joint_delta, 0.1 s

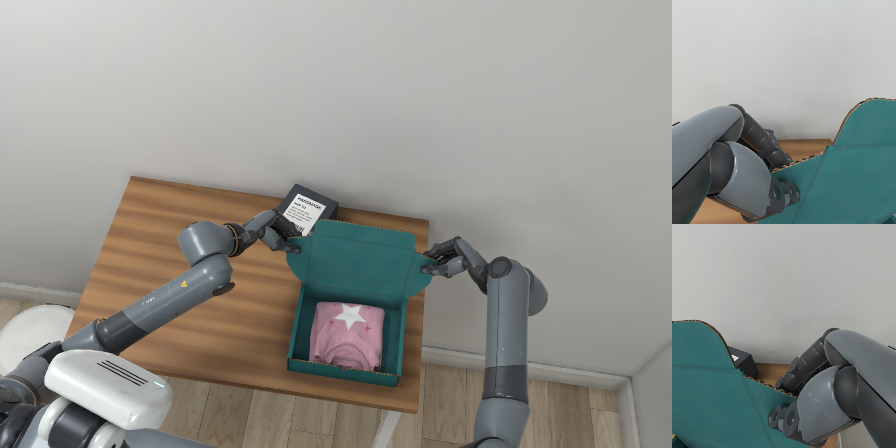R joints 40 67 -30 72 123 -57 2, 663 -330 195, -10 76 -65, 99 13 1, 0, tips 17 38 123, 24 53 124, 6 52 124, -13 50 122. L joints 31 18 -35 104 23 -57 78, 630 -60 195, 9 -76 -64, -99 -13 1, 0, tips 17 -39 123, 24 -53 125, 6 -53 125, -13 -52 121. Torso joints 636. Base. Camera -112 -246 1323, 58 9 -81, 25 -97 8

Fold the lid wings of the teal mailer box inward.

R464456587504421464526500t501512496i500495498m500496498r500497499 Lt502487495i500507497m500502499r500502500 B500500500
